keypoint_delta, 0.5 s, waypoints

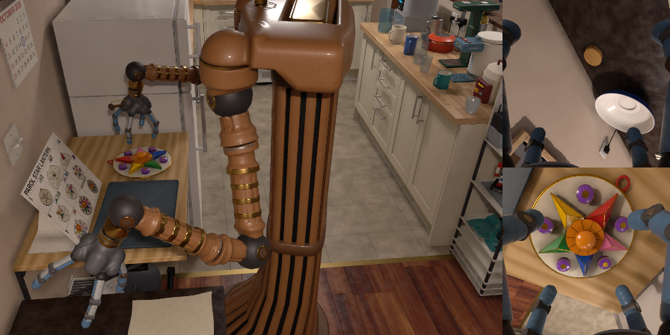R -506 1013 1848, -13 99 3, 13 -2 99, 139, tips 0 -80 179, 79 0 179, 0 79 179, -80 0 180. L -446 946 883, -53 85 -4, 76 50 41, 195, tips 0 110 179, 110 0 179, 0 -110 179, -110 0 179. Base. Camera 1192, 0 55 84, 100 0 0

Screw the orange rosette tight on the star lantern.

R526454452510522468359438559t500473500i531500500m500531499r470500499 L500500500r500500500 B500500500
